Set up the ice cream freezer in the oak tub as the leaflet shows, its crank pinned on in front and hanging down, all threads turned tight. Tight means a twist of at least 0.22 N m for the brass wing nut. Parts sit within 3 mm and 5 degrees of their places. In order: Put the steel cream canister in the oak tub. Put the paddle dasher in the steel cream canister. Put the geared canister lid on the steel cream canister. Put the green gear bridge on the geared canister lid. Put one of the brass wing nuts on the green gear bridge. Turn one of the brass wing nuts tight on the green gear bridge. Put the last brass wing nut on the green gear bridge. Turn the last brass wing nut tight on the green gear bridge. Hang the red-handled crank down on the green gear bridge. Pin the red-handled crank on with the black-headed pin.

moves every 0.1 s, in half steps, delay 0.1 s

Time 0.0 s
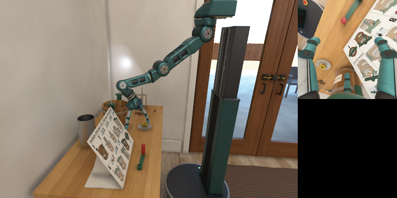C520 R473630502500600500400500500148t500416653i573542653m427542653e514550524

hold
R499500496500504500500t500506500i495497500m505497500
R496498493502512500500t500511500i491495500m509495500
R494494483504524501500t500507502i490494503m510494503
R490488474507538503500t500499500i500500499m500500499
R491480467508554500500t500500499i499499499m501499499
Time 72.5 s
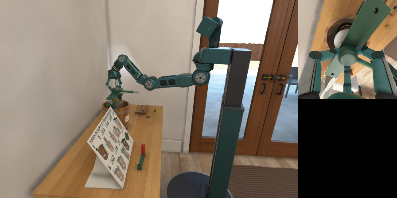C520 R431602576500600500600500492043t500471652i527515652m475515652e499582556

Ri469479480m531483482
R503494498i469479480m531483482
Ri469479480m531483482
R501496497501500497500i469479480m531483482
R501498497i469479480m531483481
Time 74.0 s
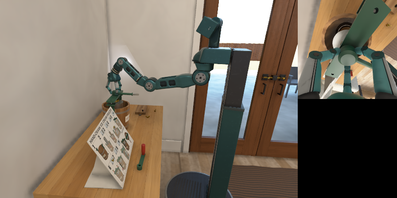C520 R431607576503600500600497491043t500471652i527515652m475515652e500584555

R502504499i469479480m531484482
R503506501i469479480m531484482
R503506501i469479480m531484482
R502504499i469479480m531484481
R502502499i469479480m531484482
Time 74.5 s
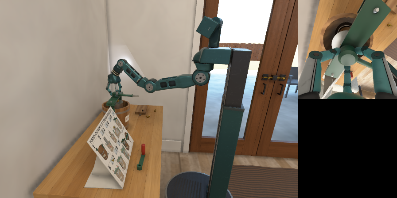C520 R431610576502600500600498491043t500471652i527515652m475515652e500586555

Ri469479480m531484482
Ri469479480m531484482
R502502499i469479480m531484482
Ri469479480m531484482
R502494499i469479480m531484482
Ri469479480m531484482
Ri469479480m531484482
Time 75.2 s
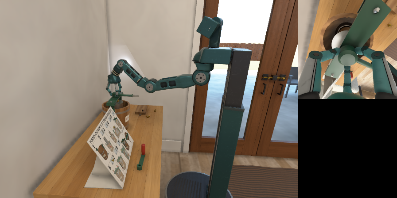C520 R431610576503600500600497491043t500471652i527515652m475514652e500586555

Ri469479480m531484482
Ri469479480m531484482
Ri469479480m531484482
R502500499t500517493i477484488m523488489
Rt500505499i493495498m507496498
Rt500499500i501500500m499500500
Rt500499500
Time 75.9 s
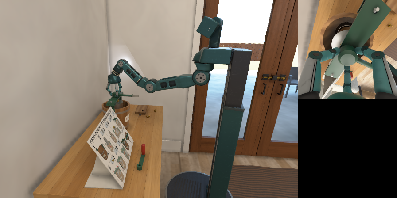C520 R431610576502600500600498491045t500469652i528516653m474515652e500587555

Rt500499500i501501500m499501500
Rt500498500i501501500m498501500
Rt500497500i502501500m497502500
Rt500497499i502501499
Rt500499500i502501500m498501500
Rt500499500
R500496500t500496500i503502500m496502500
R500486500t500494500i504503500m494503500
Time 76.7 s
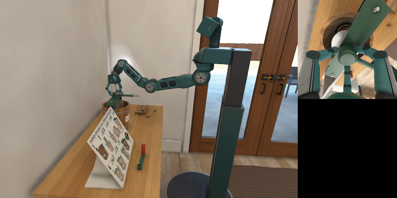C520 R431610576503600500600497491055t500464652i531518653m470517652e500587555

R500474500
R500458500
R502448503500498500500t500503500i497498500m503498500
R514452517502496499500t500509500i491495500m509495500
R526470538504492500500t500511500i490494500m510494500
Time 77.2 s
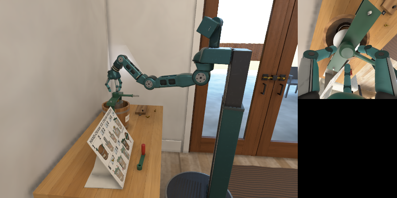C520 R432601576503600501600498492061t500461652i533519652m466519652e499581556

R546486561503490501500t500511500i490494500m510494500
R562498579502492499500t500503499i495497498m505497498
R576514589500496500500t500512496i484491493m516491493
R581528590497498499500t500501500i499500500m501500500
R586542590496502498500t500507498i491495497m509495497
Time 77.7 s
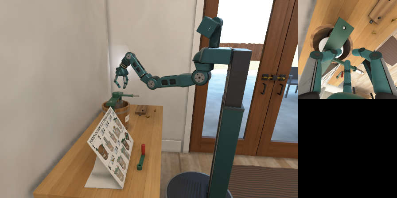C520 R446600594502600503600498498025t500477650i517510649m483510649e504584566

R584550587496504498500t500497503i506503504m495503504
R580560584496506498500t500503499i496498499m504498499
R578564581496506498500t500497502i506503503m494503503
R577568579497506499500
R574570579498506501500
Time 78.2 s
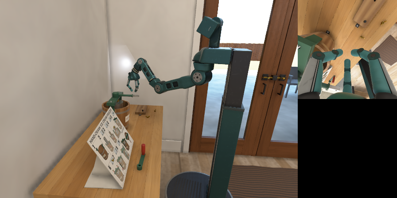C520 R465613614503600499600497495025t500477651i517510651m483510651e519596579

R574574579498506501500
R573576577498506501500
R573576574500506500500
R574578571500508500500
R573580570501508502500
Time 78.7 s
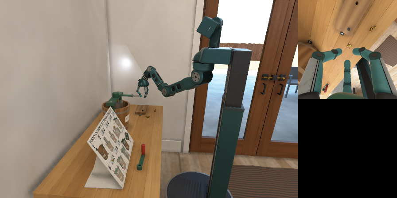C520 R486634636503600498599497489033t500475652i522512653m478513653e534605587

R573580570501508502500
R575580569503508501500
R571574564504510502500
R562566553504510502500
R551554543504508502500
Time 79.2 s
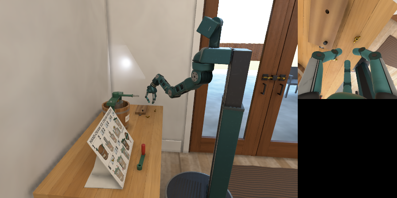C520 R505654653501600498598499481033t500475652i522512653m478513653e547609592

R535536530
R521520518503502501500
R509508506
R503504501
R500500500
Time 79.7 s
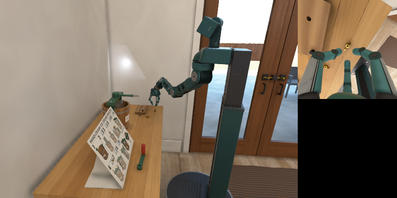C520 R511661659500600500597500478033t500475652i522512653m478513653e552610594

hold
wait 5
R498502501
hold
R497500499
hold
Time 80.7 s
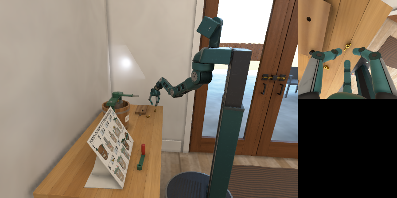C520 R511661659500600500597500478033t500475652i522512653m478513653e552609594

hold
R500500500500502500500
R500502500500510500500
R502510499500520500500
R501532497500528500500
R501556497500530500500
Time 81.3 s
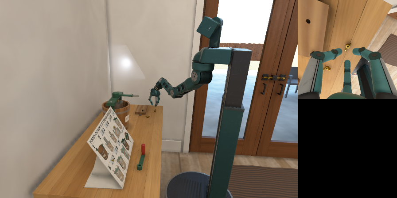C520 R511662659500600500596500471033t500475652i522512653m478513653e552611593

R501564497500522500500
R502558499
R501544502
R500530500
R500514500
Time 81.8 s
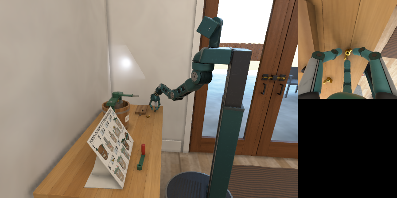C520 R511676659500600500590500457033t500475652i522512653m478513653e552614590

hold
hold
Rt500503500i497498500m503499500
Rt500505500i495497500m504497500
Rt500505500m505497500
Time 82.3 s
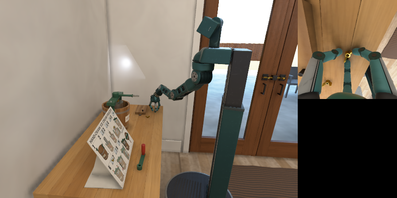C520 R511677659500600500590500457031t500477652i520512653m479512653e552614590

Rt500505500i495497500m505497500
Rt500505500i495497500m505497500
Rt500505500i495497500m505497500
Rt500505500i495497500m505497500
Rt500500499i499499500m505497500
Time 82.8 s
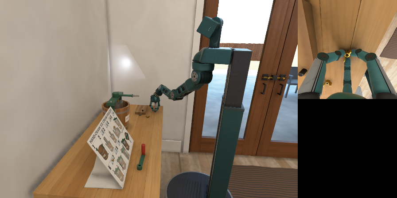C520 R511677659500600500590500457016t500484653i514508653m486508653e552614590

R500504500t500500499m506497499
Rt500504498i496497498m503498498
Rt500509497i492495496m505497497
Rt500512496i488492494m508495495
Ri488492493m509494494
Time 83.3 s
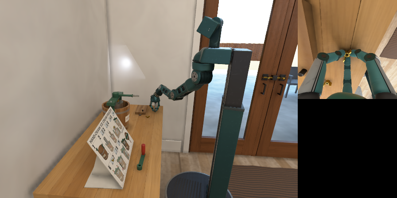C520 R511677659500600500590500457011t500485653i512507653m489506652e552614590

hold
Ri489492493m508495495
Rt500510495i489492494
Ri489492494
R499502498i489492494
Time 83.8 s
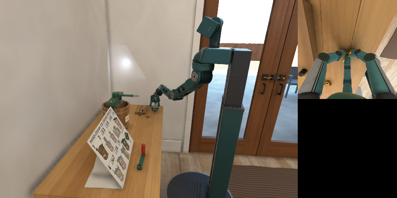C520 R511677659500600500590500457010t500485653i512507652m490506652e552614590

R499492498i489492494m507495496
R499480498i489491493m507495496
R493456500i489491493m507495496
R483434496500498500500i489491493m507495496
R464412492499496498500i490491493m507495496
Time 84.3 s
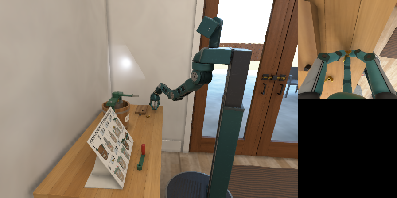C520 R511673658500600500590500457010t500485653i512507652m490506652e552614590

R448402486i490491493m507495496
R437396483499496498500i490491493m507495496
R437396479497494499500i490491494m507495496
R436396477i490490494m507495496
R434396475499496498500i490490494m506495496
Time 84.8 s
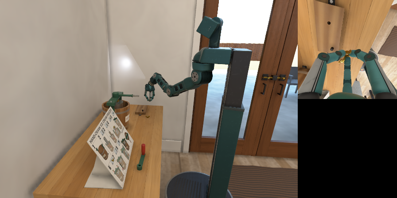C520 R496646654501600499592499461010t500485653i512507652m490506652e544607592

R432396472500496500500i490490493m506495496
R434396471i490490493m506495496
R437400469500498500500t501511495i490490494m506495497
R440402469500498500500i490490494m506495497
R449416473500498500500i490490494m506495497
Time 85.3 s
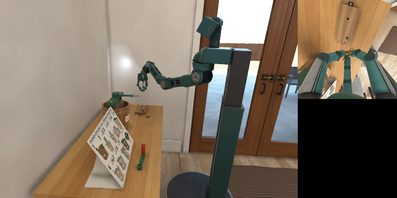C520 R480620647501600499593499463010t500485653i512507652m490506652e532592593

R457430478501498502500i490490493m506495496
R471454485i490490493m506495496
R483470492i490489493m506495497
R493486497t501511495i490489493m505495497
Rt501511495i490489493m505495497
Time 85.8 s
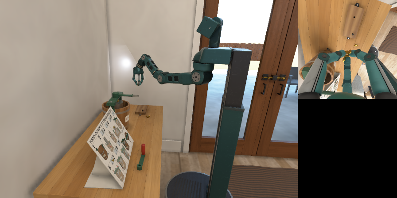C520 R472606643500600500593500464010t500485653i512507652m490506652e525581592

Rt501511495i491489494m505495497
Rt501511495i491489494m505495497
Rt501511495i491489493m505495497 B500500501
Rt501511495i491489493m505495497 B502500510
Rt501511495i491489493m505495497 B507500527
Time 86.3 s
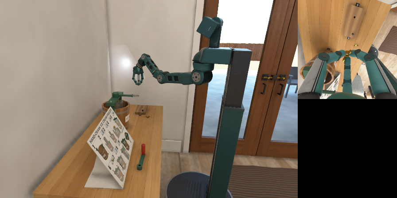C520 R471606642500600500593500464010t500485653i512507652m490506652e524580592

R497502495t501511495i491489494m505495497 B511500546
Ri491489493m504495497 B514501558
R493502495502498499500i491489493m504495497 B515501564
Ri491489493m504495497 B515501561
Ri491489493m504495497 B513501551
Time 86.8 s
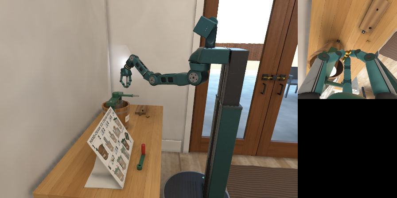C520 R444606618500600500599500483010t500485653i512507652m490506652e508581580

Rt501511495i491489494m504495498 B509500536
R503500503t501511495i491489494m504495498 B504500518
Rt501511495i491489494m504495498
R506498505498502501500t501511495i491489494m504495497
Rt501511495i491489494m504495497
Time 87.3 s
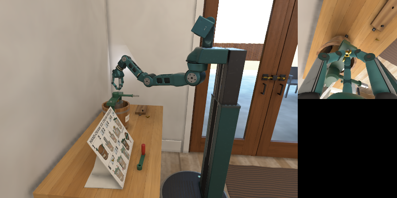C520 R433606606500600501600500492010t500485653i512507652m490506653e498581571

Rt501511495i491489494m504495497
Rt501511494i491489493m504495497
Rt501511494i491489493m504495497
Rt501511494i491489493m503495497
Rt501511495i491489494m503495498
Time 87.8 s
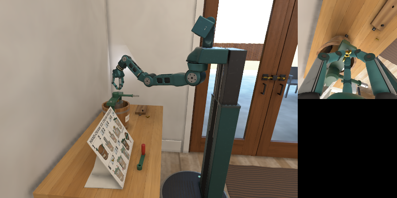C520 R434606606500600500600500491010t500485652i512507652m490506652e499580571

Rt501511495i491489494m503495498
Rt501511495i491489494m504495498
Rt501511495i491489494m504495498
Rt501511495i491489494m504495498
Rt501511495i491489494m503495497
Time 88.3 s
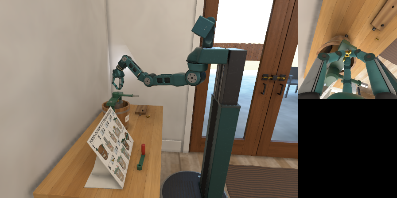C520 R434606606500600500600500491010t500485652i512507652m490506653e499580571

Rt501511495i491489494m503495497
Rt501511495i491489493m503495497
Rt501511495i491489494m503495498
R502500499499500498500t501511495i491489494m503495498
R501502498496500495500t501511495i491489494m503494498
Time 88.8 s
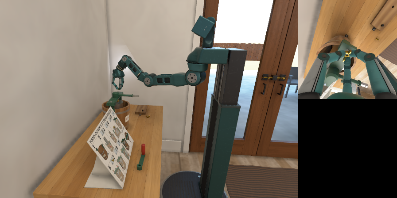C520 R434606606500600500600500491010t500485653i512507652m490506652e499580571

R503506497496500493500t501511495i491489494m503494498
R503508497496500493500t501511494i491489493m503494497
R502510499t501511494i491489493m503494497
R500510500t501511495i491489494m503494498
R500514500t501511495i491489494m503494498
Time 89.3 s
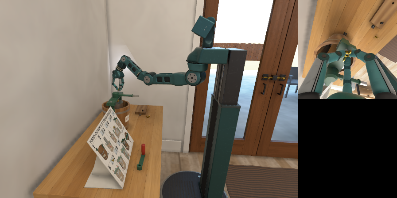C520 R435608606505600497599495491010t500485652i512507652m490506652e498578572

R500512500t501511495i491489494m503494498
R500512500t501511495i491489493m503494497
R500510500t501511495i491489493m503494497
Rt501511495i491489494m503494498
R502506499t501511495i491489494m502494498
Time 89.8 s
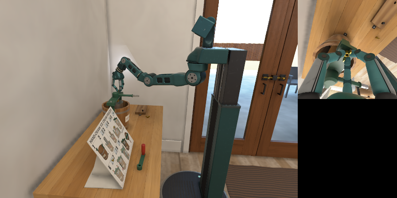C520 R434611605505600497599495491010t500485652i512507652m490506652e498580571

R502504499t501511495i491490494m503494498
Rt501511495i491489494m503494498
R500500500t501511495i491489494m502494498
Rt501511495i491489493m502494497
Rt501511495i490489493m502494497
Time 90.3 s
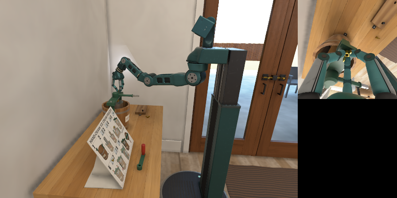C520 R434610605504600497599495491010t500485652i512507653m490506653e498580571

Rt501511495i490489493m502494497
Rt501511495i491490494m502494498
Rt501511495i491490494m502494498
R502500501t501507497i494493496m502496499
Rt500502499i498498499m500499499
Rt500499500i501500500m499500500
Rt500499500i501501500m499501500
Rt500499500i502501500m498501500
R500502500t500498500i503501500m497502500
Rt500495499i506504500m494503500
Rt500495499i505503500
Rt500497500i503502500
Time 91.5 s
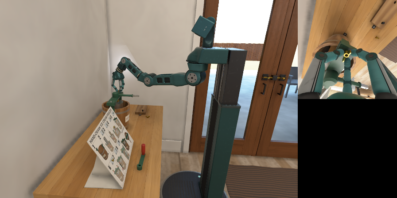C520 R435611606505600497599495491022t500479652i517510653m485509652e498580571

Rt500501500m498501500
R500496500t500497500i504502500m495503500
R500488500t500492500i508505500m491505500
R502478499500498500500
R510468499500492500500
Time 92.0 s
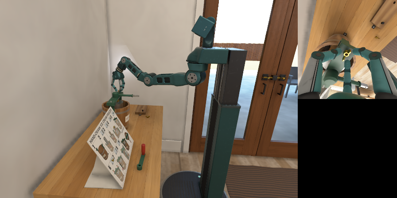C520 R435609606505600497599495491037t500472652i523513653m477513652e498579571

R525466499501482502500
R543478497502468506500
R553496496502458506500
R546514499502460506500
R531526499501470504500
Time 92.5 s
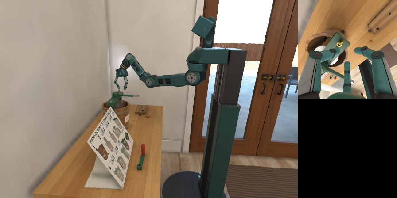C520 R443604605502600500599499515044t500470652i526515653m474515652e501583574

R516530497501484502500
R503524497
R493514490
R483504484499500498500
R473500485
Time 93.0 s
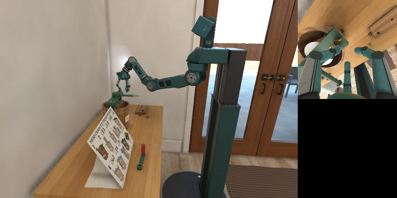C520 R446610604500600500597500525044t500470652i526515653m474515652e504590574

R463500496
R460500514
R467502529
R484502543t500497501
R504500547
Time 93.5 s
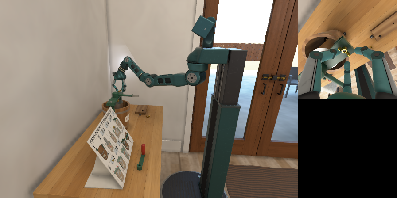C520 R437610606501600500597499525043t500471652i526515653m474515652e501582574

R527500542
R542500527
R548500506
R545500482500500500500t500504499
R533502463t500505499
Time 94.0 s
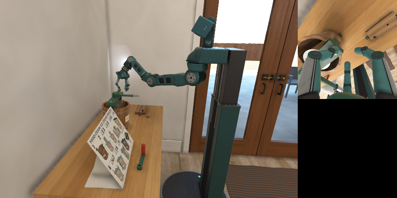C520 R444610612500600500597500525047t500466654i526515653m474515652e504582578

R513500452t500505499
R487500452t500504499
R467500462
R455502482t500499500
R453502504t500497501
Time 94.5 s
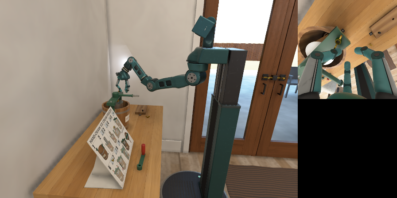C520 R444610602500600500597500525041t500474651i526515653m474515652e504590574

R461502529t500496501
R475502541t500495501
R498500549t500495501
R520498544t500496501
R537500533
